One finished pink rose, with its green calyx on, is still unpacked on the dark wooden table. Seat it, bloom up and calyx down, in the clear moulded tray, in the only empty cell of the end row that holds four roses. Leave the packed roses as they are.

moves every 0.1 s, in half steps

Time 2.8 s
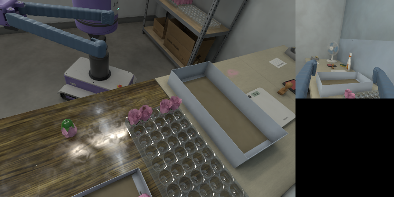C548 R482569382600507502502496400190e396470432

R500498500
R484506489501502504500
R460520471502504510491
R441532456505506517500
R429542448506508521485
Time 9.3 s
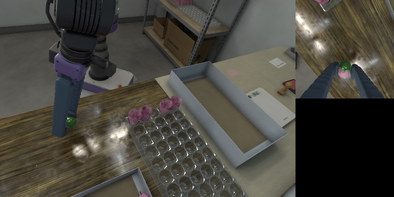C548 R450631334470595506483501401041e463479423

R498506502505490540500
R500506500503490538500
R500508500503488538500
R498510502501488538500
R496514503501490538500
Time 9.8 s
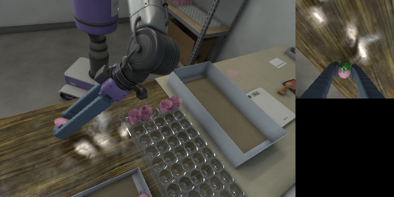C548 R450633334439579505492500400041e483501421

R498514500501490538500
R498514500500490535500
R496512503499490529500
R496508503500492522500
R500504500500496512500
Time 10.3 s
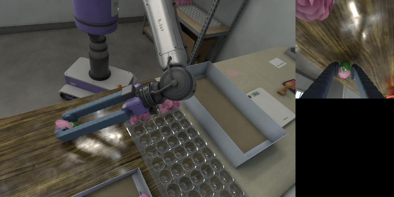C548 R450637334420561501500500400041e496525424

R498500500
hold
hold
R500502500
R498508500500500500516
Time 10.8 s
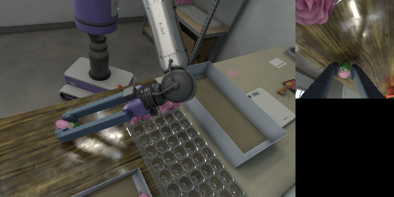C548 R450637334420560500500500400041e497528424

hold
hold
hold
hold
hold
